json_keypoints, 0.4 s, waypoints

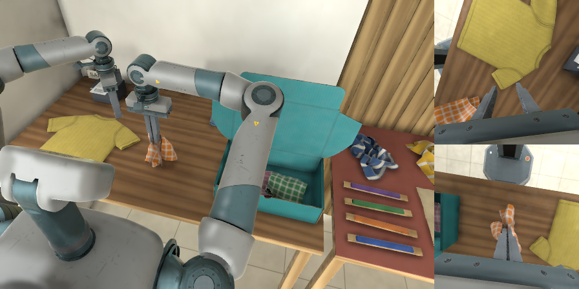R 518 63 161, 1 0 -100, 0 100 0, 2. L 642 269 144, -4 -6 -100, 82 56 -7, 53. Base. Camera -125 -287 840, 70 15 -70, 24 -97 3
{"right": {"points": [517.1, 63.2, 281.5, 517.7, 51.7, 161.5, 517.7, 74.2, 161.5]}, "left": {"points": [647.0, 275.4, 263.3, 672.1, 289.2, 141.2, 611.9, 248.0, 146.0]}, "base": [0.0, 0.0, 0.000]}

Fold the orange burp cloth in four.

{"right": {"points": [516.7, 63.3, 281.7, 517.4, 50.5, 161.8, 517.3, 75.6, 161.7]}, "left": {"points": [668.7, 265.6, 270.6, 689.4, 262.4, 146.9, 621.1, 238.9, 157.6]}, "base": [0.0, 0.1, 0.001]}
